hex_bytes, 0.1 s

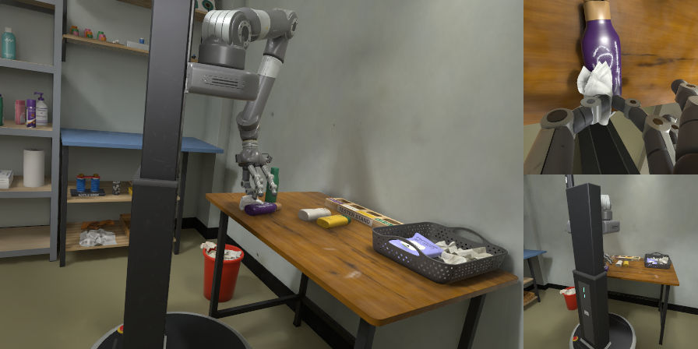R 12 333 1305, 20 93 -30, 52 -36 -78, 0, tips 0 -13 175, 30 95 176, 0 9 178, -30 95 176. Base. Camera 1162, 3 19 98, 99 -13 0

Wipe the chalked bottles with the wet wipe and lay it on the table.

7EC85085B800800800FFF800800800800800800800800800800800800800800800
